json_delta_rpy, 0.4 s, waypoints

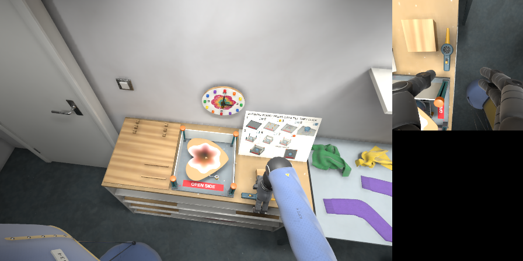R 757 -478 192, 1 0 -100, -90 -43 0, 99, tips 0 -61 177, 15 60 178, -15 60 178. Base. Camera 335 -393 1312, 44 28 -85, 53 -85 0

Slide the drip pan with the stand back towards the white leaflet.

{"arm": {"position": {"x": -7.9, "y": 8.1, "z": -3.9}, "rotation": {"roll": 0.1, "pitch": 0.1, "yaw": -3.5}, "grip": 0.66, "thumb": {"thumb_x": 0.0, "thumb_y": -0.6, "thumb_z": 0.3}, "index": {"index_x": 0.0, "index_y": 0.4, "index_z": 0.0}, "middle": {"middle_x": 0.0, "middle_y": 0.4, "middle_z": 0.0}}}
